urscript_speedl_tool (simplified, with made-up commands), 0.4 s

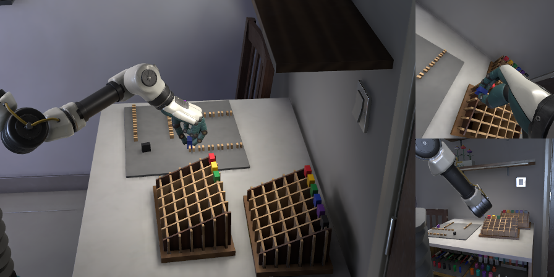R -56 907 1457, 5 100 1, 100 -5 3, 9, tips 15 34 124, 24 57 126, 6 58 125, -10 42 56, -22 42 51. Base. Camera 1067, -1 53 85, 100 1 0

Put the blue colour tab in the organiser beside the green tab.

speedl(in_tool([-0.216, 0.099, -0.027, -0.02, 0.02, -0.17]), a=5)
rq_move(255)
set_thumb([0.000, 0.000, 0.000])
set_index([0.000, 0.000, 0.000])
set_middle([0.000, 0.000, 0.000])
set_ring([0.000, 0.000, 0.000])
set_little([0.000, 0.000, 0.000])
set_base([0.000, 0.000, 0.000])
